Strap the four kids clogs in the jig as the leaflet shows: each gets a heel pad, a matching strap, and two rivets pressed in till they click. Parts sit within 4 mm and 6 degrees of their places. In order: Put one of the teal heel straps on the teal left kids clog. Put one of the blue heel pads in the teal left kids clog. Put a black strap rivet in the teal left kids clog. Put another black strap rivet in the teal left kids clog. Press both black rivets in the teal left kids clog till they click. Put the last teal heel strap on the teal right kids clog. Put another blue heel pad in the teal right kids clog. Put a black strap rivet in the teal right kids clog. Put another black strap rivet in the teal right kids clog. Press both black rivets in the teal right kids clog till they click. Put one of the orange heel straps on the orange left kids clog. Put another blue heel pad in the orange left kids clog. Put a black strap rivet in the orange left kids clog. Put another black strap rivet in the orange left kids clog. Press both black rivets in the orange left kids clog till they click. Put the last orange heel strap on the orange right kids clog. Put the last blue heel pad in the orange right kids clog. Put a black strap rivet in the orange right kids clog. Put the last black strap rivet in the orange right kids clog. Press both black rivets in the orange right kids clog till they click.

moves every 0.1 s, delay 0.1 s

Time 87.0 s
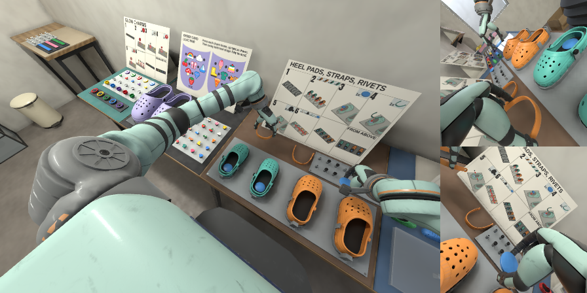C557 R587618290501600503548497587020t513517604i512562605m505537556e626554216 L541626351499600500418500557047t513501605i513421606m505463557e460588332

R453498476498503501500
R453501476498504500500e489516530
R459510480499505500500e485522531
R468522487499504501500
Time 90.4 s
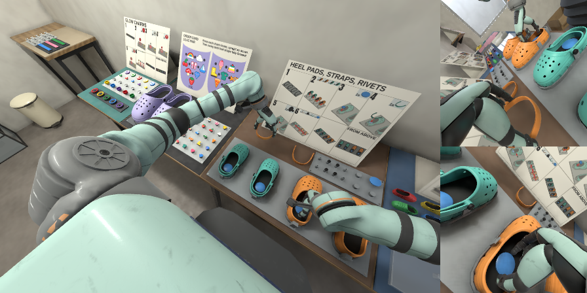C557 R562637278483595475554530579025t512513604i512566605m505537561e618568231 L541626351499600500418500557047t513501605i513421606m505463557e461588332

R497497494491500506500
R496498495495500503500
hold
R499497498
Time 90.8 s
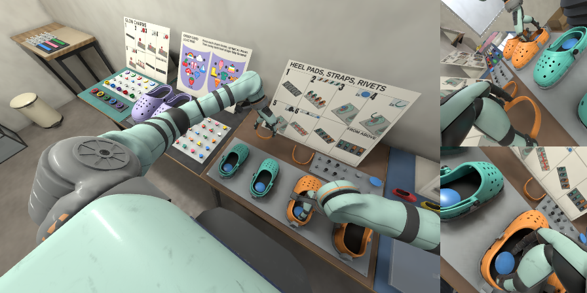C557 R561636276477591466552540575025t512513604i512565605m505537562e618566232 L541626351499600500418500557047t513501605i513421606m505463557e460588332

R500489499502500499500
R500480500504500498500
R500475500505500497500
R500476499506500496500
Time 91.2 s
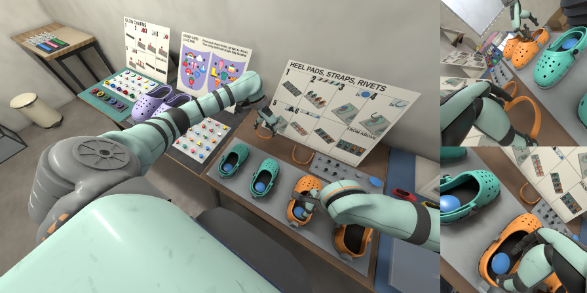C557 R561631276479593470553536577025t512513604i512565605m505537562e619563232 L541626351499600500418500557047t513501605i513421606m505463557e460588332

R499485498504500497500
hold
hold
hold
hold
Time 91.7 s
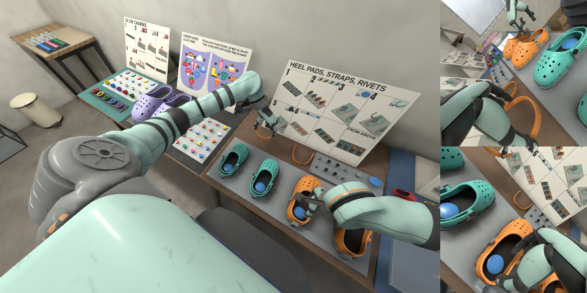C557 R561626276482595475554531578025t512513604i512565605m505537562e620559232 L541626351499600500418500557047t513501605i513421606m505463557e461588332

R503496499501496499500t500502500i500497500 Lt500492501i501507501m500500499
R507494499503492497500t500505500i500495500 Lt500489501i501511501m500499498
R512492498504489496500 Lt500488501m500500498
R515490497504486496500i500495500 Li500512501m500500498
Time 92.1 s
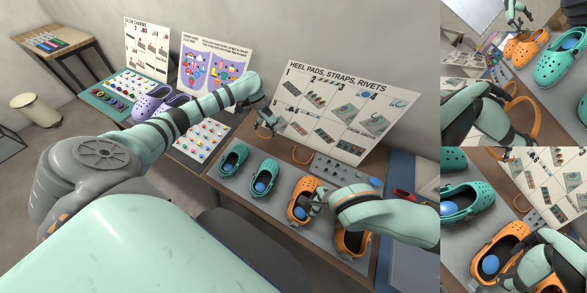C557 R565624276489597476546526585020t512517604i512562605m505537562e622558228 L541626351500600500418500557046t513501605i513421606m505463555e461588332

R517489497505485496500t500503500i500496500 Lm500499498
R518489497506484495500t500503500i500496500 Lm500499498
R517490498505483495500t500503500i500497500
R517491500505484495500t500503500e506488477
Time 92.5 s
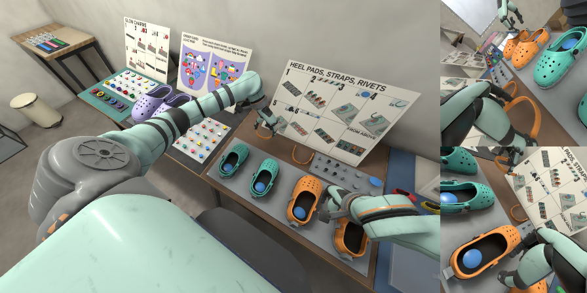C557 R573620275501599483525517595014t512520604i513558605m505537562e625554218 L541626351499600500418500557046t513501605i513422606m505462553e460588332

R516492502506484495500i500497500e505487479
R515494504506484495500t501506499i501493499m500500498e504491480
R515496506505484495500t500499500i500499500m500500501e503495482
R516497508505483495500t500503499i500497499m500500501
